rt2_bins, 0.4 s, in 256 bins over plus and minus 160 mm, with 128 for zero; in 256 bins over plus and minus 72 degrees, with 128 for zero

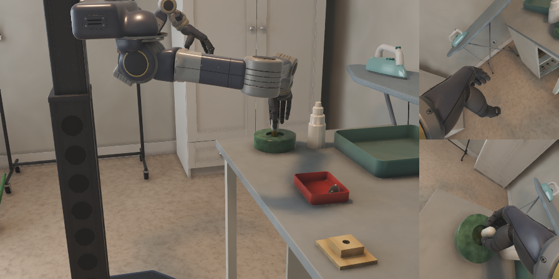R 514 16 885, 0 0 -100, 28 96 0, 28, tips 15 26 124, 21 69 125, 3 68 126, -12 69 121, -28 71 110. L 347 448 1047, 0 0 -100, -100 0 0, 73, tips 15 -3 124, 21 -91 125, 4 -91 125, -12 -92 122, -28 -93 108. Base. Camera -3 -1386 1312, 20 93 -31, 98 -21 -2

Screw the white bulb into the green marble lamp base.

0 128 126 128 128 128 197 206 128 131 128 128 124 128 128 123 128 128 124 128 128 123 128 128 128 128 128 128 128 59 128 128 128 128 128 128 128 128 128 128 128 128 128 128 128 128 128 128
